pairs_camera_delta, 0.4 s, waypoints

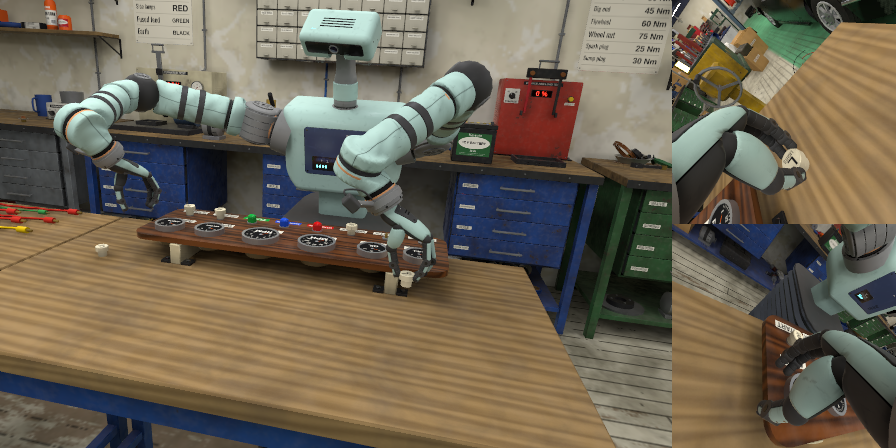R -445 -44 1002, -4 95 31, 72 -18 67, 41, tips 13 13 104, 20 66 105, 5 66 105. L 121 82 752, -7 95 29, -98 -12 17, 19, tips 13 -23 104, 20 -54 105, 5 -54 105. Base. Camera 390, 6 -95 -30

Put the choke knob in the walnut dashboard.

R: position x=-56 y=+49 z=-48 rotation rx=+1.5 ry=-27.7 rz=-8.0 grip=+1 thumb thumb_x=+0 thumb_y=+0 thumb_z=+0 index index_x=+0 index_y=+0 index_z=+0 middle middle_x=+0 middle_y=+0 middle_z=+0 | L: position x=+0 y=-61 z=+115 rotation rx=+3.0 ry=-34.8 rz=-11.3 grip=-14 thumb thumb_x=+2 thumb_y=-17 thumb_z=-5 index index_x=-2 index_y=+10 index_z=-3 middle middle_x=+0 middle_y=+7 middle_z=-2 | base forward=+0 left=+0 turn_left=+0.0
